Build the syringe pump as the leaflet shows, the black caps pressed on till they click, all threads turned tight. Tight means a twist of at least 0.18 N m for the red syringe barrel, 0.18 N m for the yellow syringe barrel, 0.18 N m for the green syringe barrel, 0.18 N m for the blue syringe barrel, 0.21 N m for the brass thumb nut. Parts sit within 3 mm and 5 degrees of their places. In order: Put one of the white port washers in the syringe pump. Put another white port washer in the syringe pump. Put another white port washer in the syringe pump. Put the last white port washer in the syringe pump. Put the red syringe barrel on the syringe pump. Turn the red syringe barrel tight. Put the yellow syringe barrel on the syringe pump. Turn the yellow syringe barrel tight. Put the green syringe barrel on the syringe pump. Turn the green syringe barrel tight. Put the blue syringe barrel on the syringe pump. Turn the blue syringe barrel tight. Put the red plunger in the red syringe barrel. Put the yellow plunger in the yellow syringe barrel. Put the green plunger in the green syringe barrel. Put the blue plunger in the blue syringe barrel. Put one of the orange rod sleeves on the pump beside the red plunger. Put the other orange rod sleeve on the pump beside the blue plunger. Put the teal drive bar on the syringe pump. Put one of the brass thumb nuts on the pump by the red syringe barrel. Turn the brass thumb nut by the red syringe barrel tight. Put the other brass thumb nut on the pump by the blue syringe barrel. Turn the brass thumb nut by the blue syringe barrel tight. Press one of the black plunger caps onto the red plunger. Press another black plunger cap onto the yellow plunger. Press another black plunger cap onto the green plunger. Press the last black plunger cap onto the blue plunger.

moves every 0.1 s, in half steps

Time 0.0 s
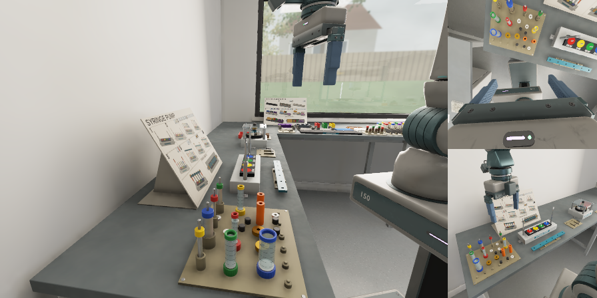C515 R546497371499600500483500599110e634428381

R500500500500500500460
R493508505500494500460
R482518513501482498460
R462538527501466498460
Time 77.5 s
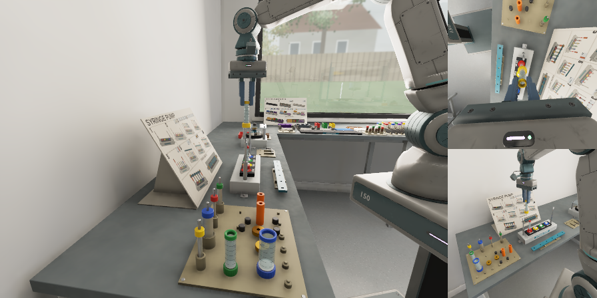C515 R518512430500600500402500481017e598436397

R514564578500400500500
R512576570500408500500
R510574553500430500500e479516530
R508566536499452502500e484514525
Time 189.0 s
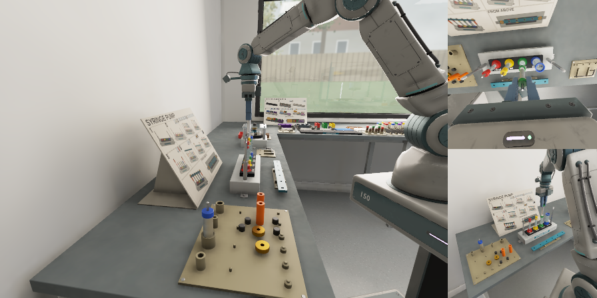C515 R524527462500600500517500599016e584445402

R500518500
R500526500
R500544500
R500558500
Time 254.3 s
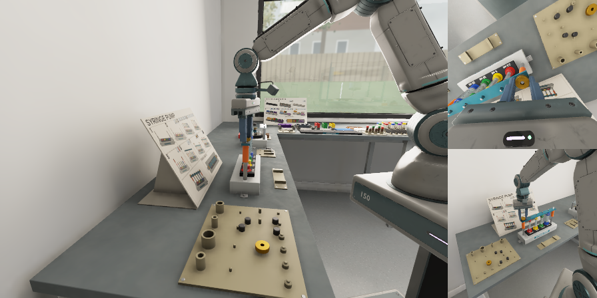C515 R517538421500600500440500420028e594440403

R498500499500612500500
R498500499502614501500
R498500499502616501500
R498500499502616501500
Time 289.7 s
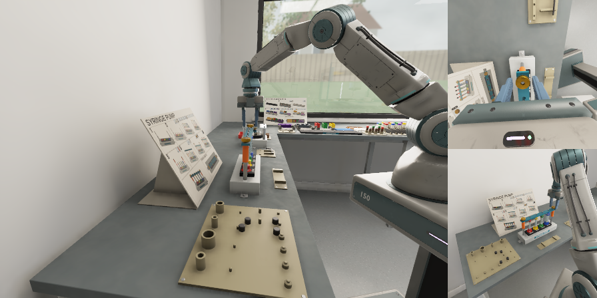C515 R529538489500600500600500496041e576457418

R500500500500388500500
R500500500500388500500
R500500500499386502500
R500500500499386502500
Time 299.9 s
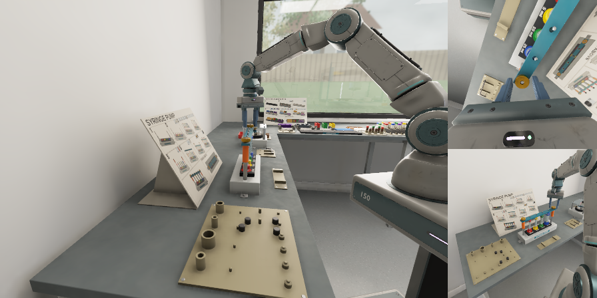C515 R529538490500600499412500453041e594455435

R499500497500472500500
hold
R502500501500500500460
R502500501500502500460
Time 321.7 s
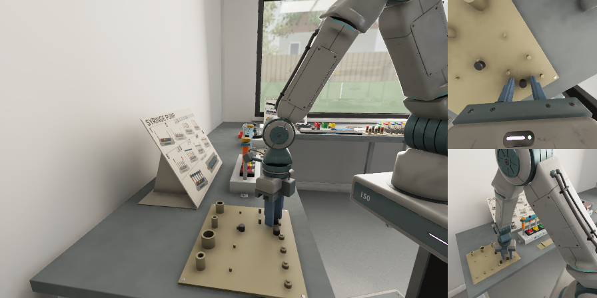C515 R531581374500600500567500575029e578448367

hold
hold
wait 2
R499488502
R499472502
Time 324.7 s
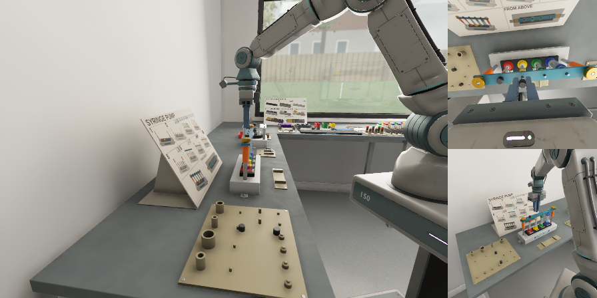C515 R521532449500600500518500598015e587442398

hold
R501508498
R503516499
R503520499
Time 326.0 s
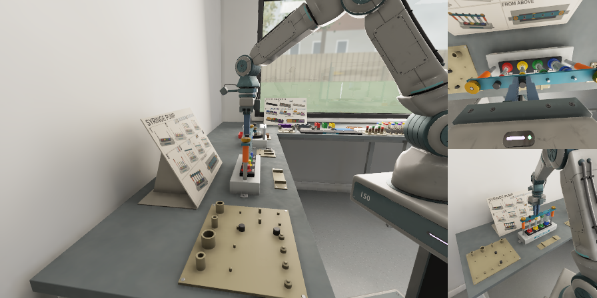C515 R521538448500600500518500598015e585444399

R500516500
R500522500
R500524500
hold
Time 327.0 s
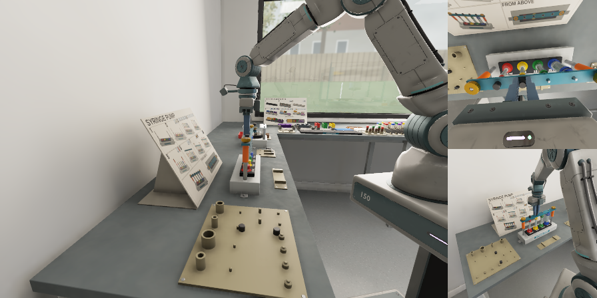C515 R521539448500600500518500598015e585444399

R500496500498500499500
R502494501
hold
hold
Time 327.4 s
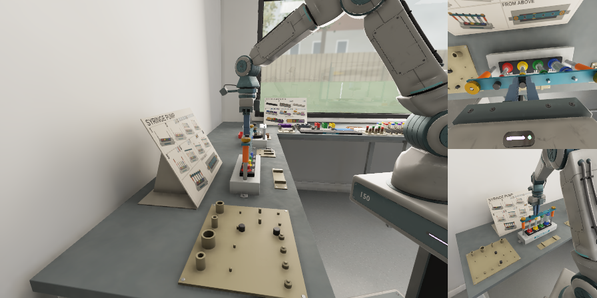C515 R521538448500600500518500598015e585444399

R500494500500500500519
hold
R501498498
hold
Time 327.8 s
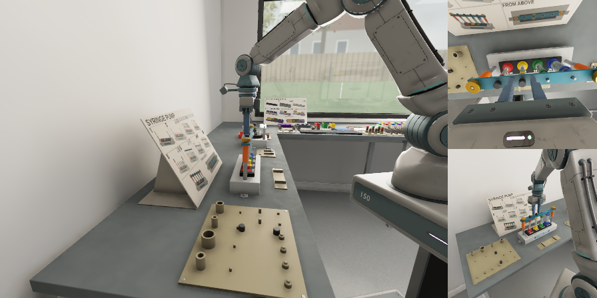C515 R521538448500600500518500598034e585443399

hold
hold
R500488500
R499474497
R499464481500502500500
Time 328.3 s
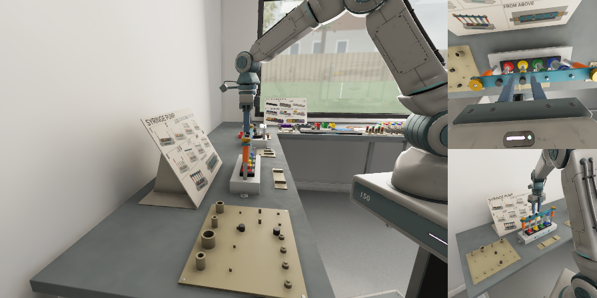C515 R521534448500600500518500598034e586443398

R494464460500504500500
R491476433500506500500
R489488412500508500500
R487498398501510498500
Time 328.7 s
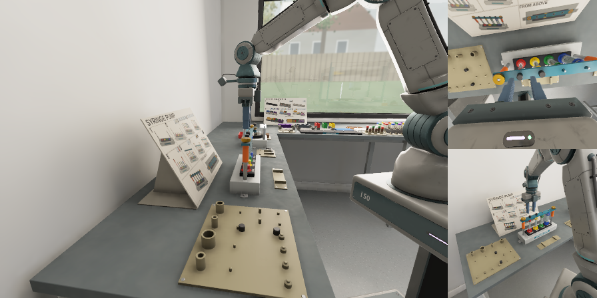C515 R519530433500600500523500597034e590440393

R486500392501510498500
R484502391500510500500
R485502394500510500500
R485512397500510500500
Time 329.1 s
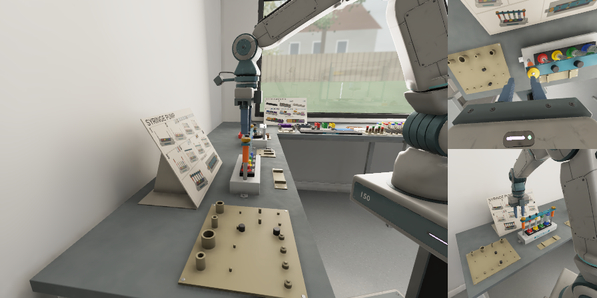C515 R516530411500600500530500596034e593438385

R485526398500510500500
R484544403500510500500
R488556409500508500500
R489566415498508499500
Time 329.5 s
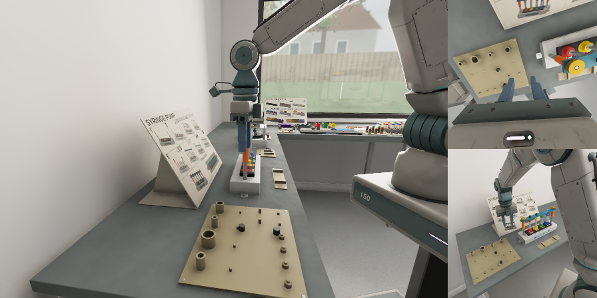C515 R513538394500600501535499594034e590439378

R489570419497508501500
R488574421499508502500
R488574421500508500500
R489576424500506500500
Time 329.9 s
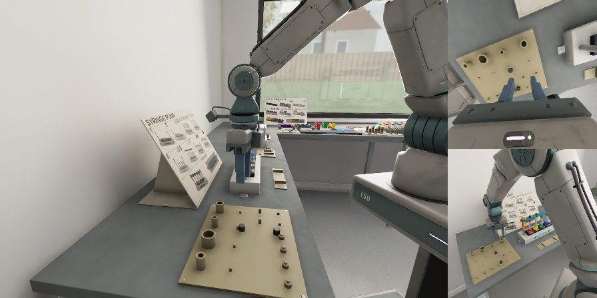C515 R511553377500600500541500591034e583444371

R491580433500506500500
R493578453
R496572470e464534474
R498552487499502502500
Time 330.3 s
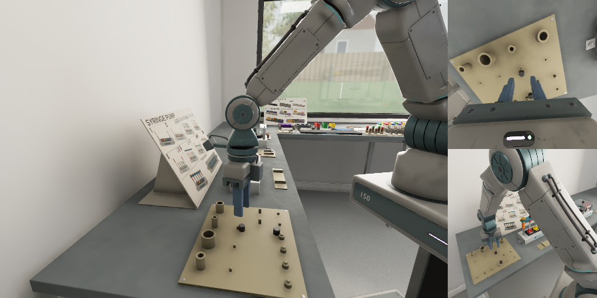C515 R510571366500600500543500590034e575451365

R499532497
R499512502
hold
hold
hold
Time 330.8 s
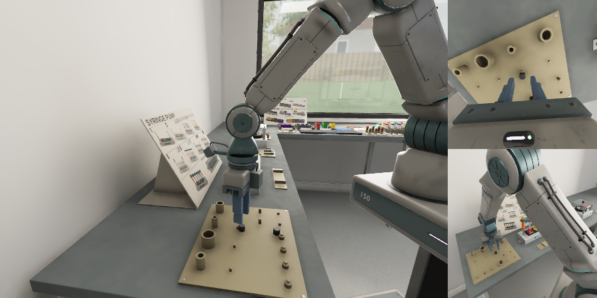C515 R510573366500600500544500590034e573453364

R500510500
R501520498
R501530498
R500530500
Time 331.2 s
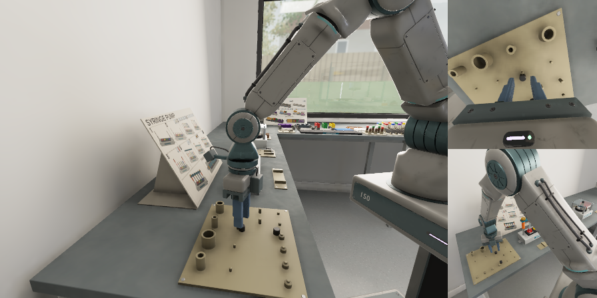C515 R510577366500600500544500590034e571455364

R500526500
R500520500
R500512500
hold
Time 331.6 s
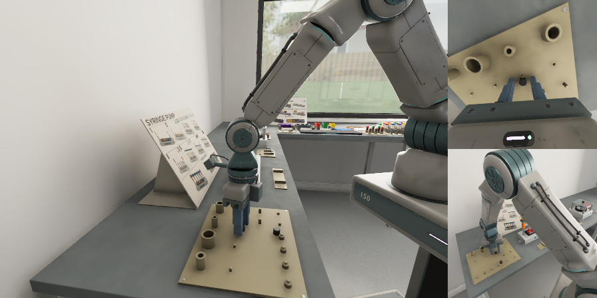C515 R510581366500600500544500590034e569457363

hold
R502498501500500500466
hold
R500500500
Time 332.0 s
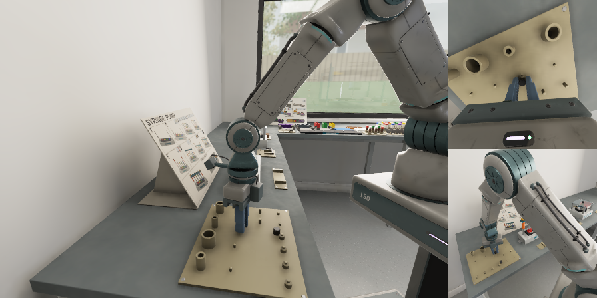C515 R510581366500600500544500590015e569457363

hold
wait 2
R500486500
R500470500
R501442503
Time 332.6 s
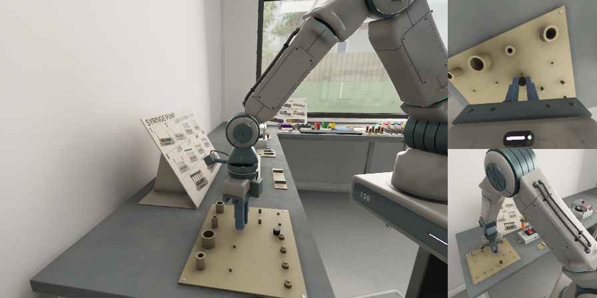C515 R510577366500600500544500590015e570455364

R501422510
R505408525500498500500
R507406542501496498500
R509410559501494498500
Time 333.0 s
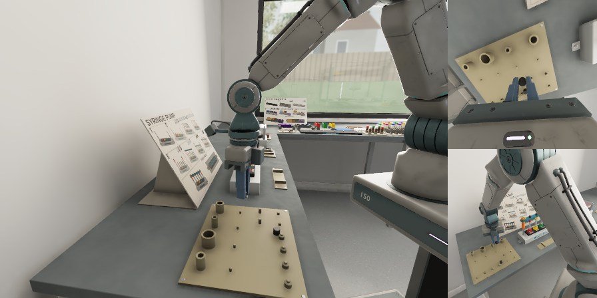C515 R511559372500600500542500591015e579447367

R509416571500494500500
R513420577500494500500
R513422577500494500500
R513424577500494500500
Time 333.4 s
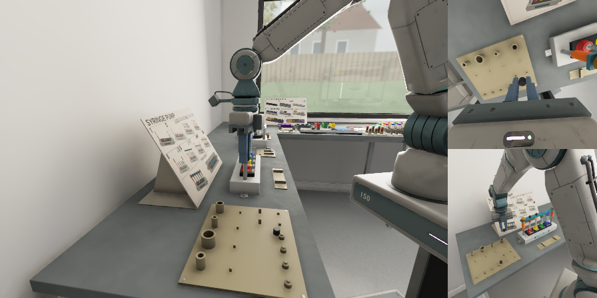C515 R513542387499600500538500593015e588440375

R512428579500494500500
R514436587501492498500
R515450594501492498500
R515470602500492500500
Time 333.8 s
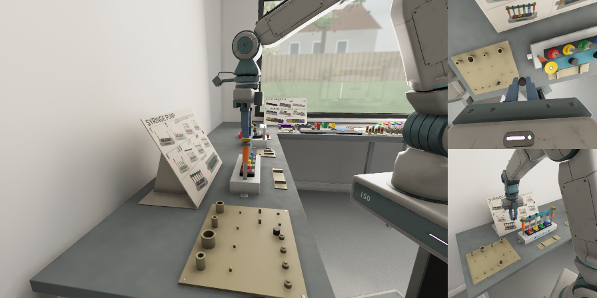C515 R516530406500600500533500594015e594437381

R515486606500492500500
R516496609500490500500
R516500609500490500500
R517502607500490500500
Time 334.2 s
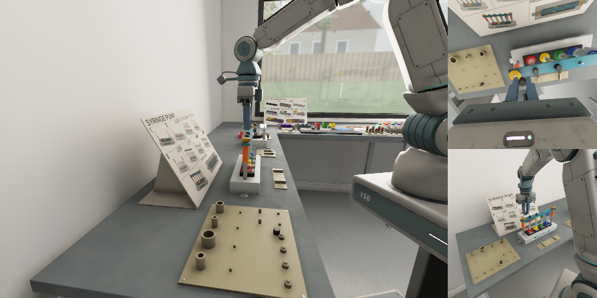C515 R519529428500600500527500596015e592438389

R517500607500492500500
R516500609500492500500
R516500609500492500500
R516504600500492500500
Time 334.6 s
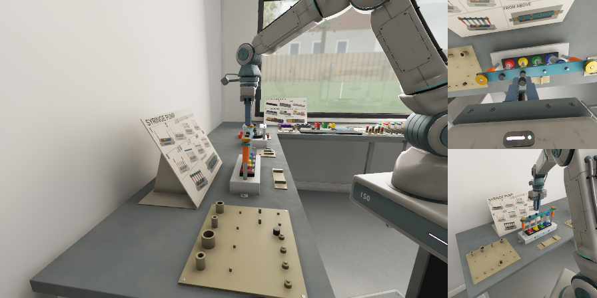C515 R523529450500600499521501598015e588441397

R514508587502492501500
R510512562502494501500
R505514537
R501512514
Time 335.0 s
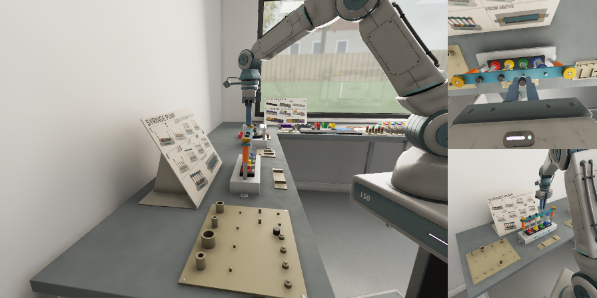C515 R525532462500600500517500598015e585445404

hold
R500500500
hold
R500500500
R501508498
R501516498
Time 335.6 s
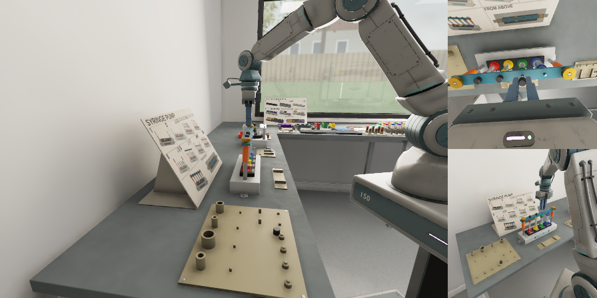C515 R525533462500600500517500598015e585445404

R501518498
R500516500
R500514500
R500514500
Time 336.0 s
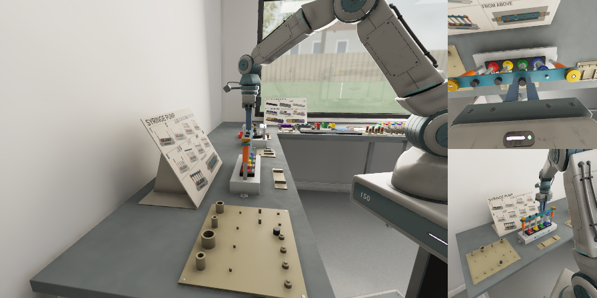C515 R525536462500600500517500598015e584446405

R500514500
R500514500
hold
hold
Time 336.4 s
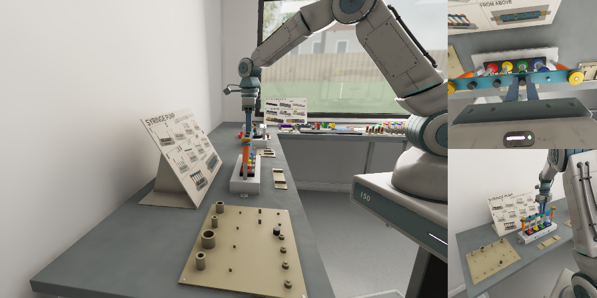C515 R525538462500600500517500598015e583446405

R500510500
R500516500
R501520498
R500526500
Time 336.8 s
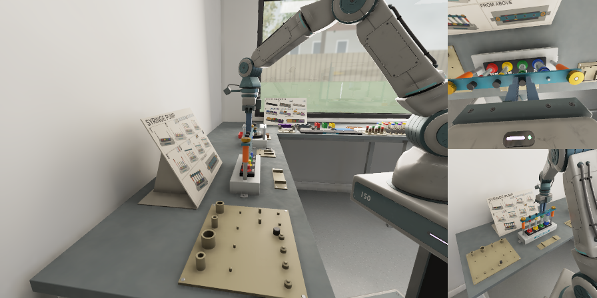C515 R525538462499600501517500598015e583446405

hold
hold
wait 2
R501516498
R501508498
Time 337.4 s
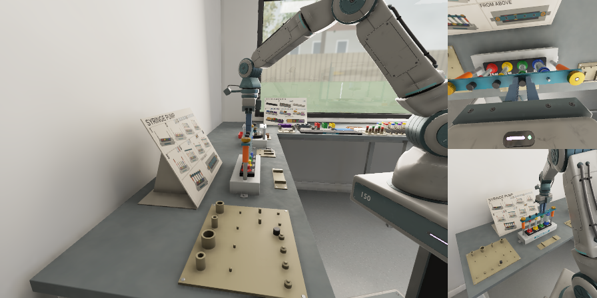C515 R524539462499600501517500598015e583446405

R501500498
R500494500
R500494500
hold
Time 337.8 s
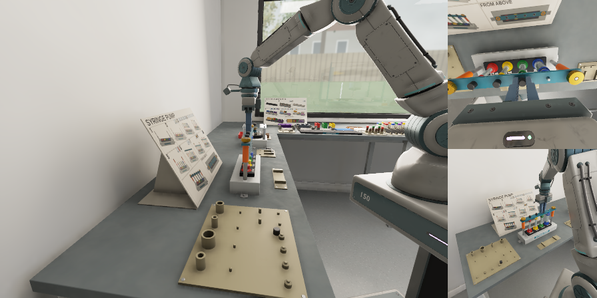C515 R525538462500600500517500598015e584446405

hold
hold
R500500500500500500513
hold
R500494500
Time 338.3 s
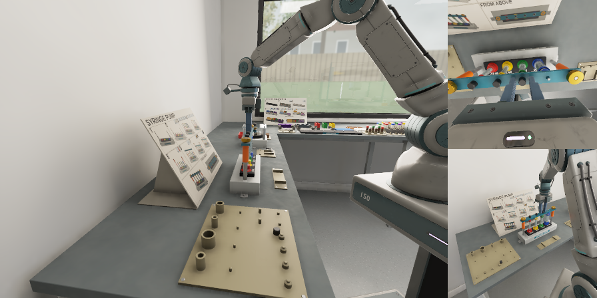C515 R525538462500600500517500598028e584446405

R500486500
R500482500
R500482500
R500488500
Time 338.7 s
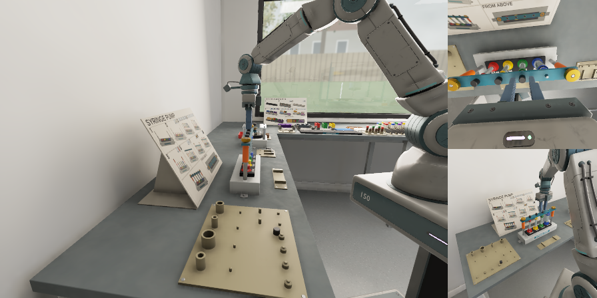C515 R525535462500600500517500598028e585445405

hold
hold
R500500500500500500472
hold
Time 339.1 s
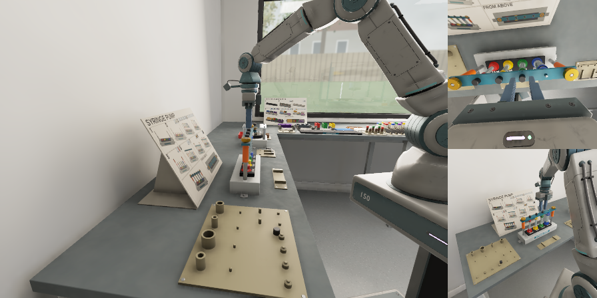C515 R525534462500600500517500598013e585445405

hold
hold
R500502500
R500506500
R500512500
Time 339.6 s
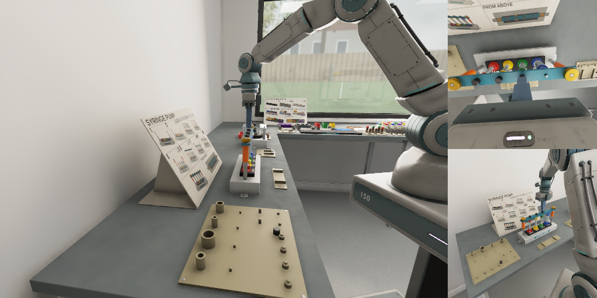C515 R525535462500600500517500598000e585445405

R500516500
R500518500
R500520500
R500526500
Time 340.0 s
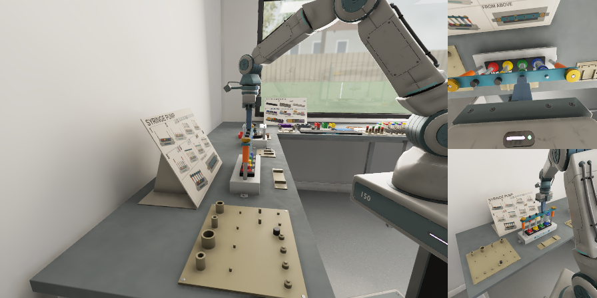C515 R525536462499600501517500598000e584445405

R500534500
R501538498
R501538498
hold
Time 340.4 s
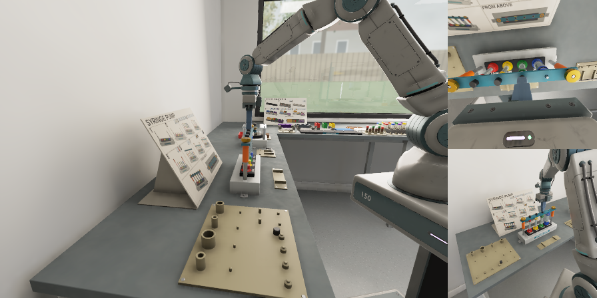C515 R525536462498600501517499598000e584445405

hold
R500522500
R500506500
R500496500
R501488498498500499528
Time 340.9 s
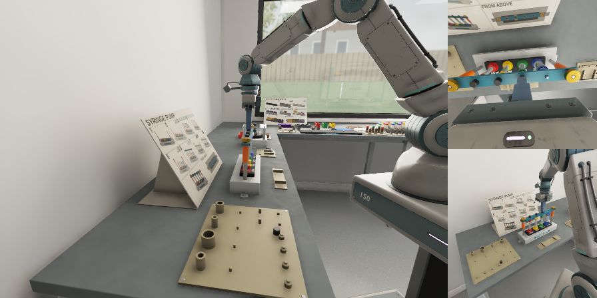C515 R525536462500600500517500598000e584446405

R501486498
hold
hold
R500502500
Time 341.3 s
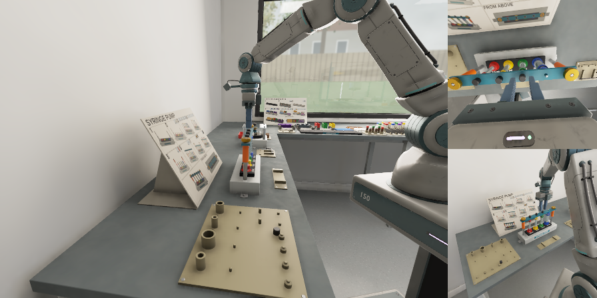C515 R525534462500600500517500598028e585445405

R500508500
R500516500
R500520500
R500520500
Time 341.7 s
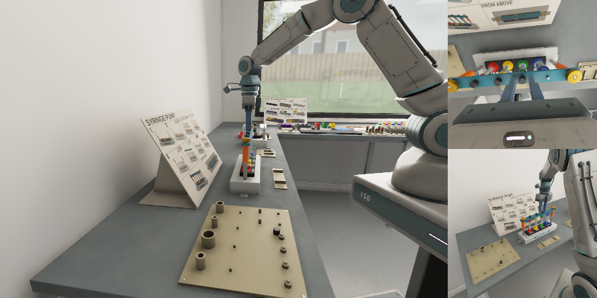C515 R525537462500600500517500598028e584446405

R500514500
hold
hold
R500500500500500500472
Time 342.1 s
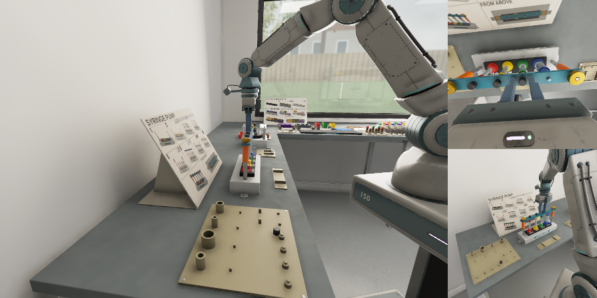C515 R525538462500600500517500598028e584446406

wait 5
R500498500
R500496500
R500494500
hold
R500494500
hold
hold
R500494500502500501519
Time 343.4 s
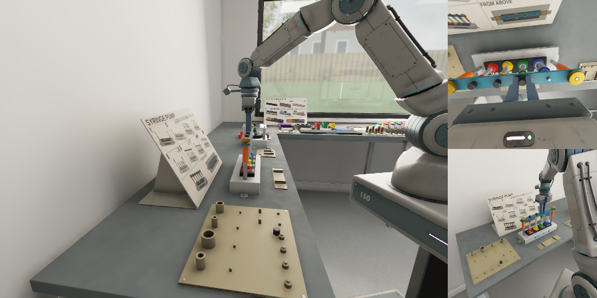C515 R525538462500600499517501598015e584446406

hold
hold
hold
hold
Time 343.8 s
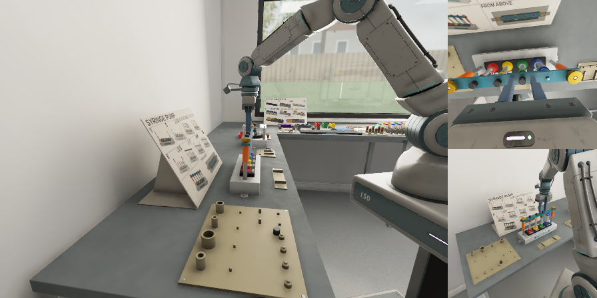C515 R524537462500600500517500598034e584446405

hold
hold
R501488498
R501472494
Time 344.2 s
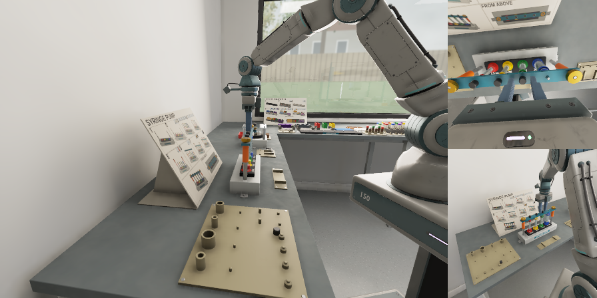C515 R525537462500600500517500598034e584446405

R502462479500506500500
R503466456500512500500
R503478427500520500500
R505490403500528500500e526472444
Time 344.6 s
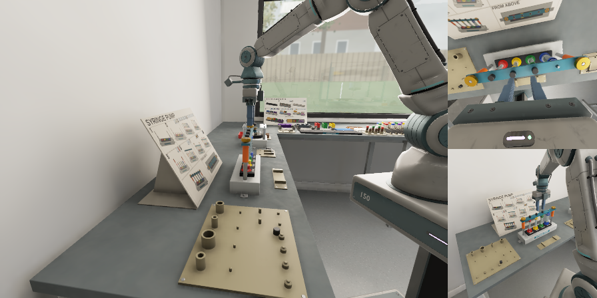C515 R525530451500600500527500596034e589442400

R505498389500532500500
R505500386500532500500
R506500387498532499500
R506502387499532497500
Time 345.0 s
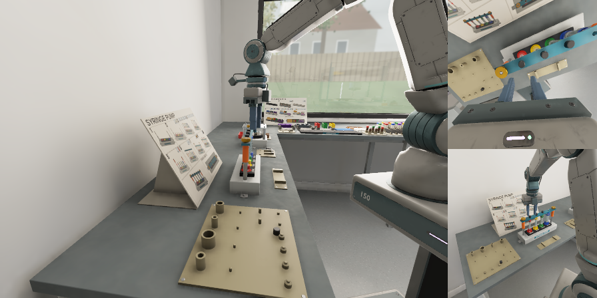C515 R526530431499600500546500589034e596436389

R506514387501532498500
R506528392500530500500
R507546399500528500500
R506558405500528500500
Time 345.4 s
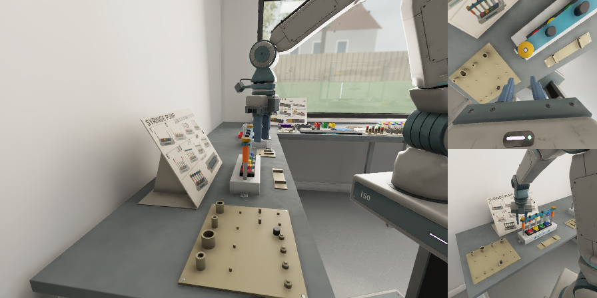C515 R527535408500600500564500577034e600434382

R504570409500526500500
R504574413500524500500
R505574416500524500500
R505574416498524499500
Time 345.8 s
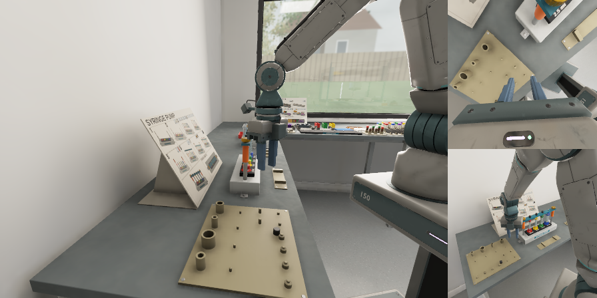C515 R529552388500600501578500562034e596436375

R505576416499524502500
R505576416499524502500
R505572416500524500500
R503566420500522500500
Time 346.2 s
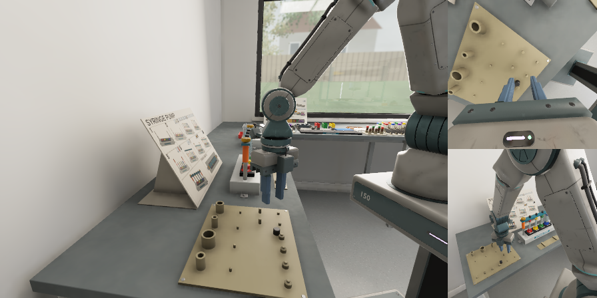C515 R529567371500600500588500548034e588441366

R503552436500518500500
R503534456500512500500
R502516480
R499504493499502502500
